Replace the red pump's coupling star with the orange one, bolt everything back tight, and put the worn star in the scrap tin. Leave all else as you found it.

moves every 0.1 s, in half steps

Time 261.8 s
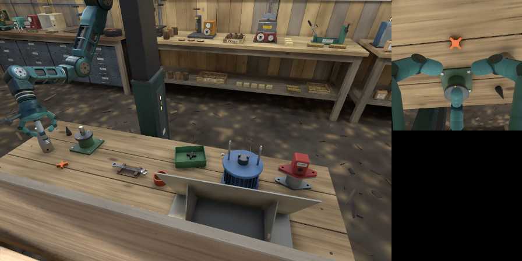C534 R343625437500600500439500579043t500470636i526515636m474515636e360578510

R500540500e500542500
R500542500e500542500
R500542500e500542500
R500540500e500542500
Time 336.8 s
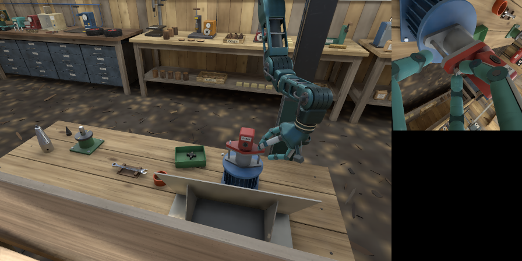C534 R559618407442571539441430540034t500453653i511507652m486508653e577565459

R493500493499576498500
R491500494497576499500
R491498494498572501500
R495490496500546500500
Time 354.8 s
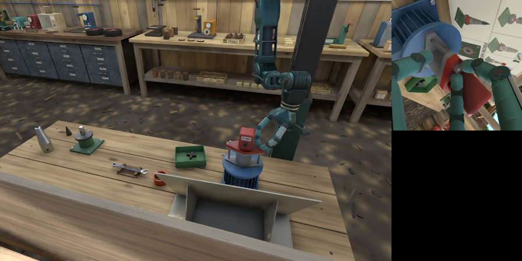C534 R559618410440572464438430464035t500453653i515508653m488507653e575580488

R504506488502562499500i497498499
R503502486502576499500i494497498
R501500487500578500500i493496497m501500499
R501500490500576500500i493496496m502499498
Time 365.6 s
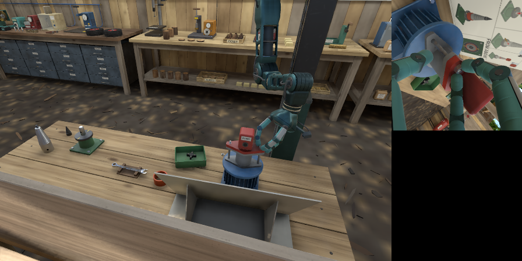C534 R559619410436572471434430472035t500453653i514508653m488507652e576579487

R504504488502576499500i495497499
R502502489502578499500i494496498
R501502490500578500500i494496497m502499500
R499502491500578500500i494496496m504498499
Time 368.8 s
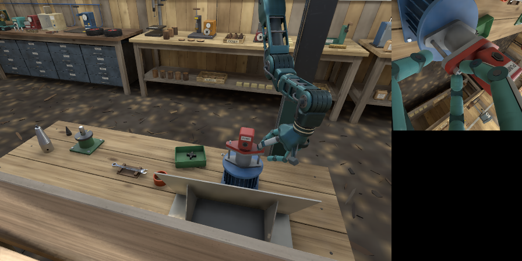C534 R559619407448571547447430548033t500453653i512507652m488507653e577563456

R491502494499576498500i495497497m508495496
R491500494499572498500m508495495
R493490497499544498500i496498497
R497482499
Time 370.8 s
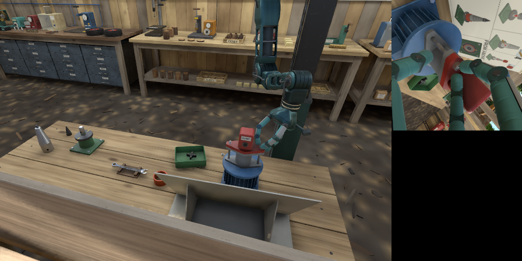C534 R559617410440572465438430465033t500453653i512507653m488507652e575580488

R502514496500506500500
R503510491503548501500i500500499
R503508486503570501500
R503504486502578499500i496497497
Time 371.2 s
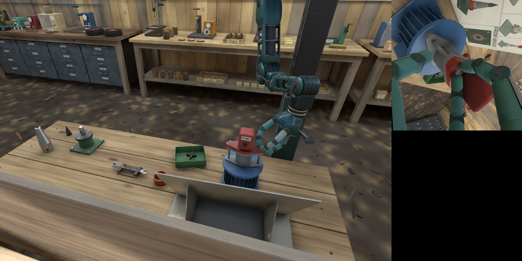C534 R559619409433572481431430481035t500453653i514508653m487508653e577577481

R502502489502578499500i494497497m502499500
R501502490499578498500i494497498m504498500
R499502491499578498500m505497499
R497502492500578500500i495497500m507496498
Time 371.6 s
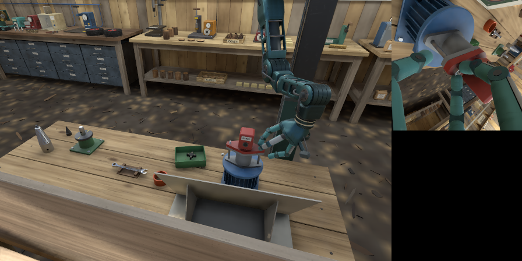C534 R559619408433572520431430521034t500453653i511507652m486508654e578569465

R496504491500578500500i496498500m508495496
R494504492499578498500i497498500
R491504494499578498500i498499499m507496496
R489504495499578498500i498499498m506497496
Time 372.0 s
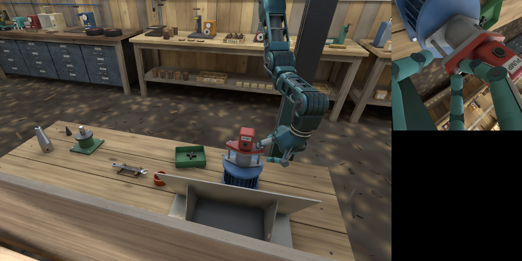C534 R559619407455571553454430555033t500453653i512507653m488507653e575558451

R492498496499560498500i498499498m505497497
R495486496499530498500m504498497
R503482501497482499500i498499498
R510488508498430501500i500500499m501500499
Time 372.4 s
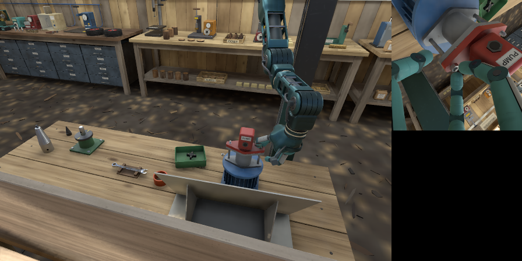C534 R558616406463572558461431561029t500453653i510506651m491505650e572555448

R514496514500396500500i501501501m498501502
R511500517500386500500m497502502
R507500517501384502500
R501500516501386502500m498501501
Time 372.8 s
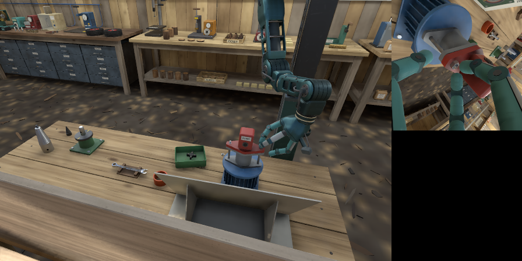C534 R560616409431572510429431511032t500453653i512507652m489506652e578570467

R497502517500386500500
R494506516500386500500
R496510512501412502500
R499514506501456502500
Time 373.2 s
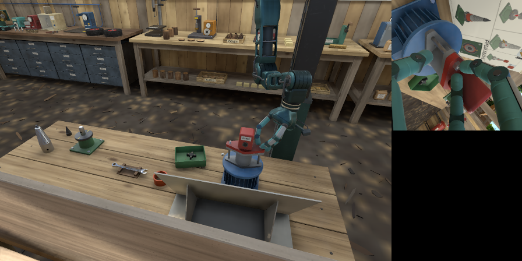C534 R559618411441572463439431463033t500453653i512507653m488507653e575580488

R501514494501506502500
R504510488503546501500
R504506488502570499500
R504504488500578500500i495497498
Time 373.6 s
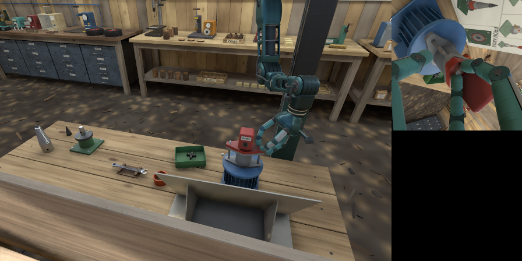C534 R559619409432572485430430485035t500453653i513508653m486508653e577578481

R502504489500578500500i495497498m502499499
R501502490502578499500i494497497m504498498
R499502491501578497500m505497498
R496502491499580498500m507496497
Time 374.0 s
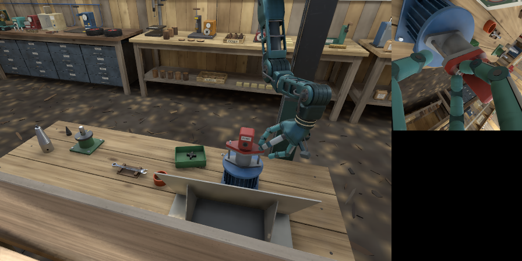C534 R560619408435572525433430525034t500453653i512507652m487508653e578569465

R493504493500580500500m508496497
R493502493500578500500i497498499m509495496
R493502493499578498500
R491504494497578499500i498499500m509495496
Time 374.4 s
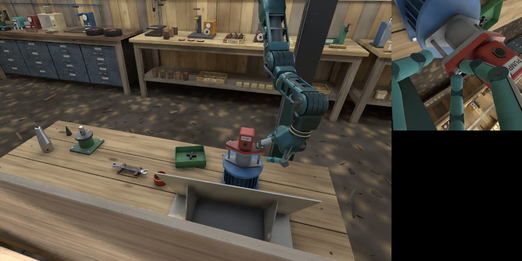C534 R559619407459572556458430558033t500453653i512507652m488507653e575558451

R491496494497560499500i498499500
R496486498499530498500
R499482498m507496496
Ri499500500m502499498
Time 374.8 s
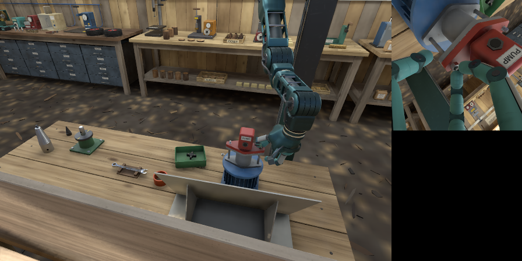C534 R558617407471572563470431565027t500453653i510506652m494503650e571554447

R500496500i501501500m496503501
Rm494504503
Rm494503503
hold
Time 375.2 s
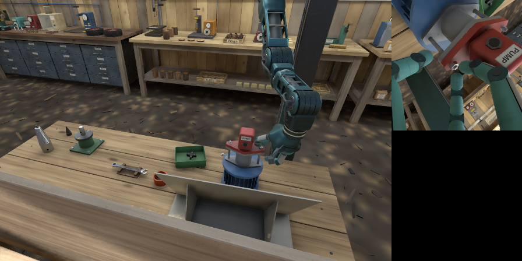C534 R558616407471572563470431565032t500454653i511507652m489507652e571554447

hold
hold
hold
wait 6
R506500506500454500500
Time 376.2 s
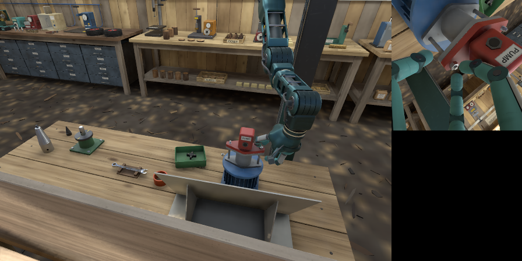C534 R558616407471572563470431565032t500453653i512507652m488507652e571554447

R511500509500406500500
R516500516501386502500
R512498518501384502500
R505500518500384500500
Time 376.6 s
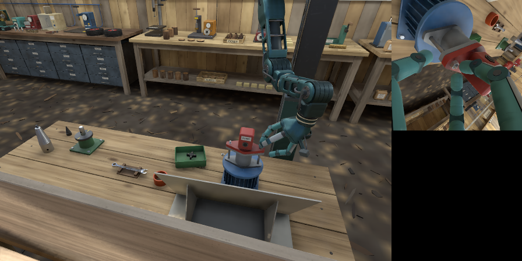C534 R560616408433572517430431519033t500453653i512507652m488507652e578568464

R498502518500386500500
R494506516500386500500
R494508513501394502500
R497512509501434502500
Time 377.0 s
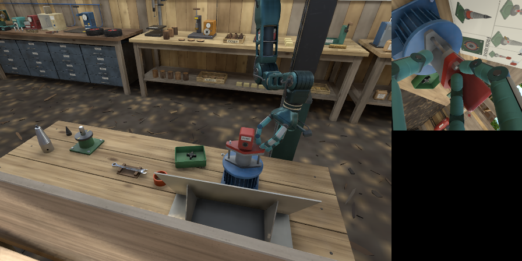C534 R559617410438572469435431468033t500453653i512507652m488507652e576579486

R501516502501482502500
R504512492501528502500
R504508488502560499500
R501506487502576499500i497498499
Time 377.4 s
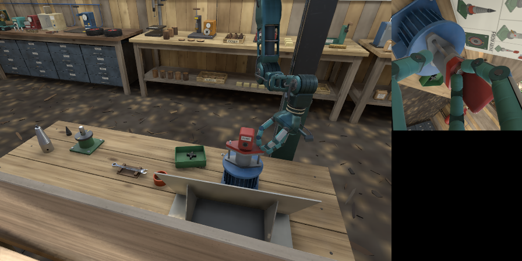C534 R560619409433572481431430481035t500453653i514508653m487507653e577578483

R501504487502578499500i496497499
R501502490500578500500i495497498m502499500
R499502491500578500500m503498500
R497502492499578498500m505497499
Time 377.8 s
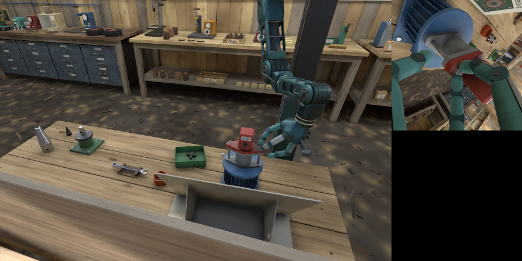C534 R560619408433571520432430521034t500453653i512507652m486508654e578571467

R496504493499578498500m506496498
R494504492499578498500m507496496
R493504493499578498500i497498499m507496496
R491504494499578498500
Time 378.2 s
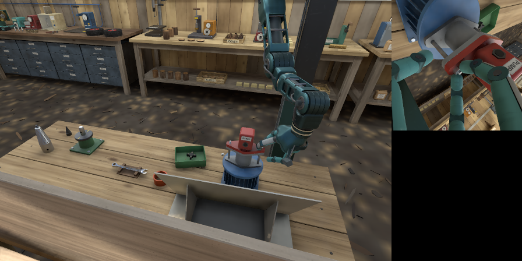C534 R559619407454572553454430555033t500453653i512507652m488507653e575560453

R491502494499572498500i497498499m506497496
R493492497499546498500
R497482499500510500500m505497497
R505484504500456500500i498499499m502499499
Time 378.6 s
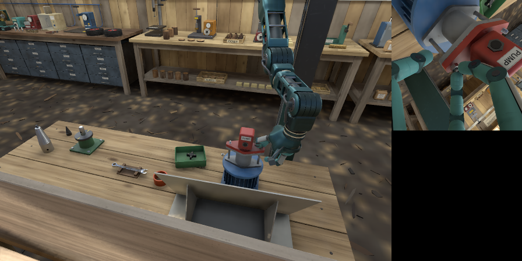C534 R558616407467572561466430563028t500453653i510506652m492504650e572554447

R512494511500410500500i501501500m498501502
R516500516500388500500i502501501m496502503
R511498517500386500500i502501501m496502502
R504498517500386500500i502501501
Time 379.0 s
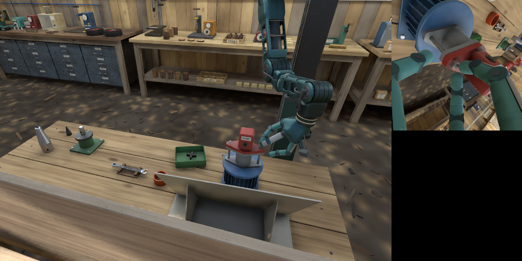C534 R560616408433572518430431519032t500453653i511506652m489506652e578568464

R498500516500386500500
R496504515500386500500
R494508513501394502500
R497514509501432502500
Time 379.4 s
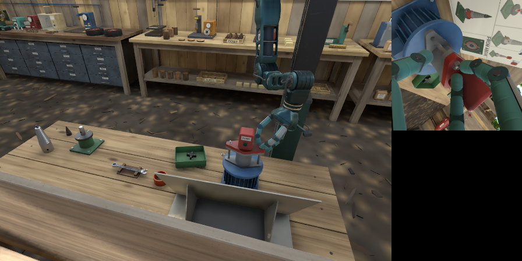C534 R559617411440572465437431464033t500453653i512507653m488507652e576579486

R500516500501480502500
R503512491500528500500
R504508488500562500500i498499499
R504504488502576499500i495497497
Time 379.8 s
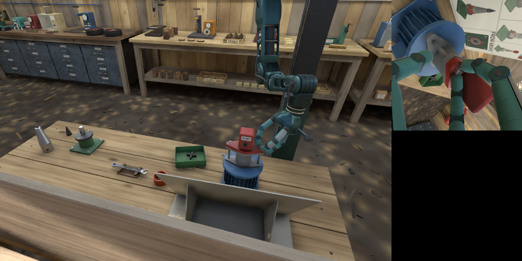C534 R560619409433572480431430481035t500453653i513508653m487508653e576578483

R502504489502578499500i494496497
R501504490502578499500i494496497m503498500
R499504491500578500500i494497498m505497499
R497504492500578500500m507496498
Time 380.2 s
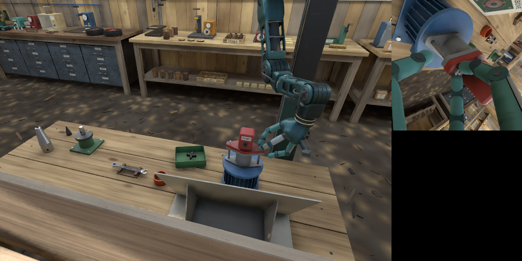C534 R559619408433571520432430520033t500453653i511506652m486508654e578571467

R496504493499580498500i497498500m508495497
R496504493499578498500i498499500m509495495
R493504493499578498500i499500501
R493504493499578498500i500500501m507496496
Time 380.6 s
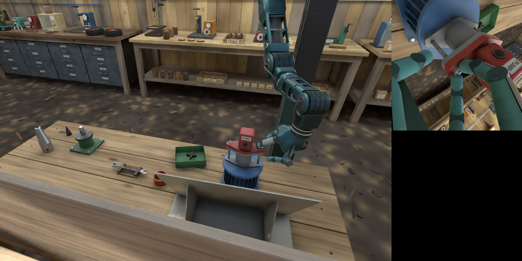C534 R559619407450571549450430551033t500453653i512507653m488507653e575560453

R491502494499574498500i500500499m506496496
R492492496499548498500
R496482498m504498497
R500484500m501499499
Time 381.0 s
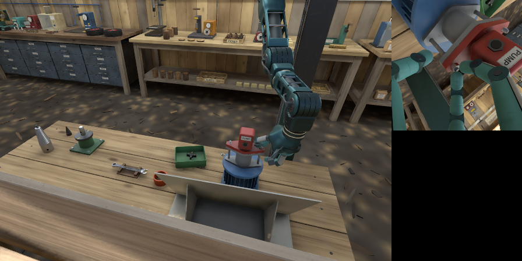C534 R558617406471572563470431565029t500453653i512507652m492504650e571554447

Rm496502502
hold
Ri501500501
R499500498
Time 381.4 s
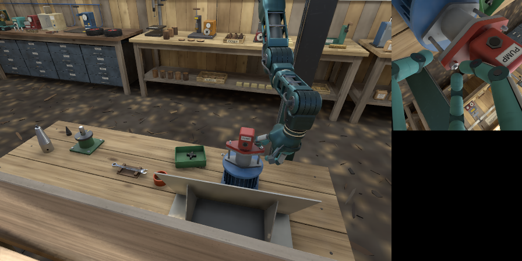C534 R559616407471572563470431565032t500453653i512507652m489506651e571554448

Rm499501501
hold
hold
hold
hold
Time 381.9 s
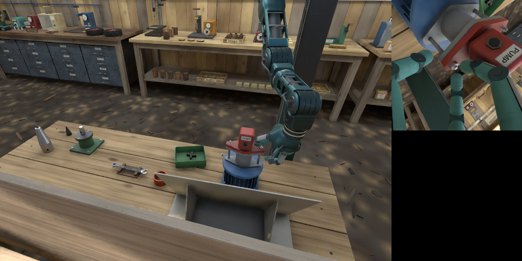C534 R558616407471572563470431565033t500453653i512507653m488507652e571554447

hold
hold
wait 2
R506500506500454500500
R512500511500406500500
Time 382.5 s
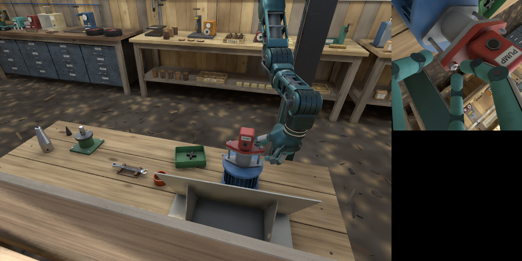C534 R558616407464572559462431561033t500453653i512507653m488507652e573556449

R516500516500384500500
R509500518501384502500
R505500518501386502500
R499502517500386500500
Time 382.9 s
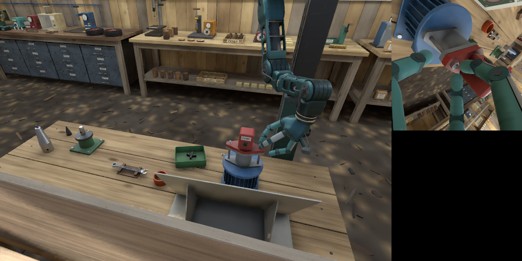C534 R560616409431572511429431512033t500453653i512507653m488507652e578572469

R494504516500386500500
R493508514501394502500
R497514509501432502500
R501516502501480502500
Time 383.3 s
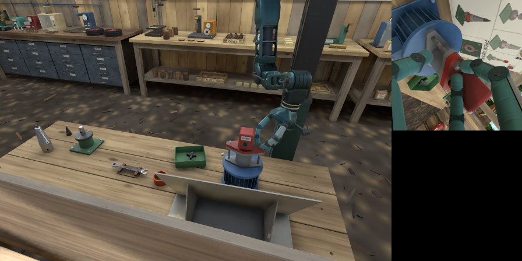C534 R559617411440572465437431464033t500453653i513507653m488507652e575580489

R504512492500528500500i499499499
R504508488502560499500i497498498
R503504486502576499500i494497497
R502504489502580499500i493496498
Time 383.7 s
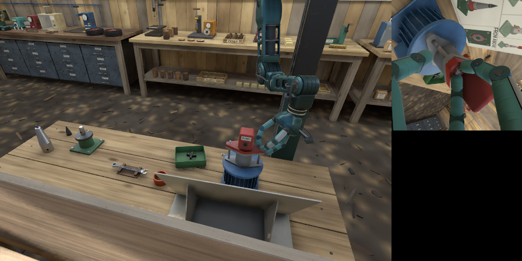C534 R560619409432572485430430485035t500453653i513507652m486508653e577577479

R502504492502578499500i494496498m504498499
R500504493500578500500i495497499m505497498
R497504492500578500500i496498499m507496497
R494504494502580499500i497498500m508495497
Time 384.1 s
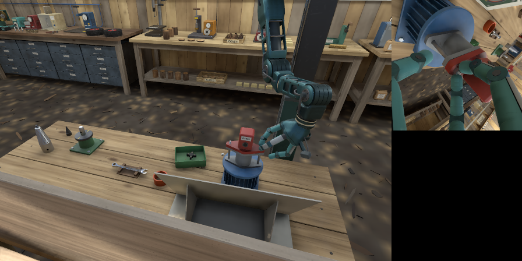C534 R560619407434571524433430525033t500453653i511506652m487508653e578568464

R491504494501578497500i498499500m508495496
R491506494499578498500i499499499
R489506495499578498500
R489504495500574500500i499499498m506497496
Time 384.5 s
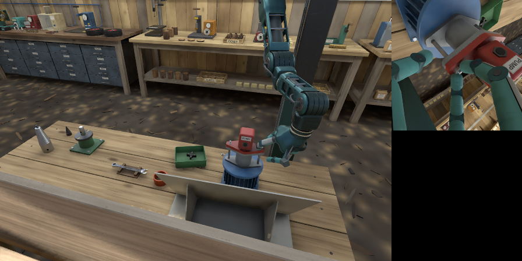C534 R559619407458572556457430557032t500453653i512507653m489506652e574557450

R492492496500548500500m504498497
R497482499497510499500m503498498
R505484504497456499500m500500499
R512494511500410500500i501500501m497502502
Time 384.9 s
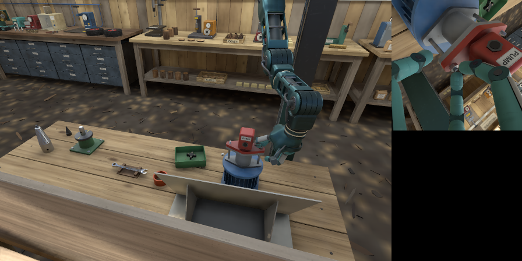C534 R558616407462572558461431561029t500453653i511506651m492505650e573557450

R516498516501390502500
R511498517501386502500m497502502
R504500517500386500500
R498500516500386500500
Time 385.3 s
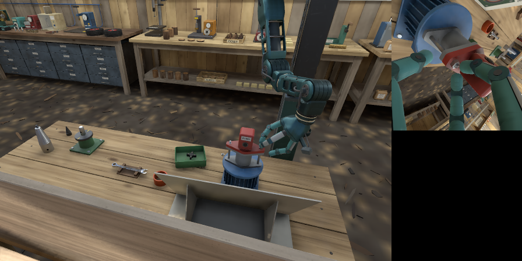C534 R560616409433572518431431519033t500453653i512507652m489507652e578572470

R494504513500386500500
R494508513500394500500
R497512509501432502500
R500514500501480502500
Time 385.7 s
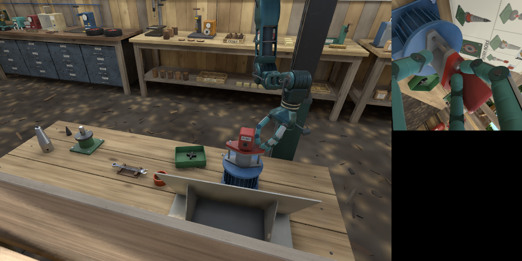C534 R559618411440572465437431464033t500453653i512507652m488507652e575580489

R503512491501528502500
R504508488502562499500i498499500
R503506486502576499500i496498500
R502504489502578499500i494497499m501499501
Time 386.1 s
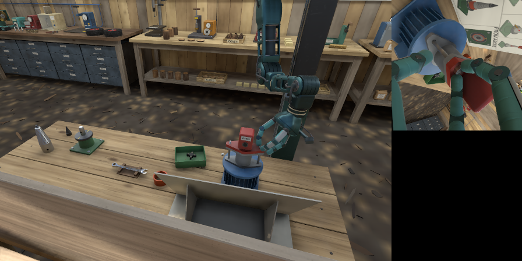C534 R560619409433572481431430481035t500453653i514508653m487508652e577577479

R502504492500578500500i494496498m503498500
R499504491500578500500m505497500
R497504492499578498500i495497497m507496498
R494504494499578498500i496498497m509495496
